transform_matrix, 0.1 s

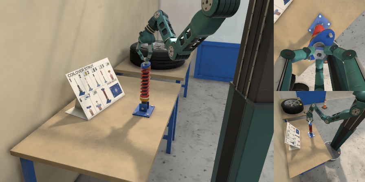R 292 -473 1058, 0 0 -100, -98 19 0, 21, tips 0 -19 152, 16 9 152, -17 10 152. Base. Camera 408 874 1450, -4 -91 -41, -100 4 2
matrix: -0.189 -0.982 -0.001 0.292 -0.982 0.189 -0.004 -0.473 0.004 0.000 -1.000 1.058; gripper: 0.021; thumb: 0.000 -0.019 0.152; index: 0.016 0.009 0.152; middle: -0.017 0.010 0.152
base: 0.000 0.000 0.000

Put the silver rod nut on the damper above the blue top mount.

matrix: -0.189 -0.982 -0.001 0.292 -0.982 0.189 -0.003 -0.474 0.003 0.001 -1.000 1.052; gripper: 0.007; thumb: 0.000 -0.011 0.149; index: 0.005 0.003 0.147; middle: -0.006 0.003 0.147
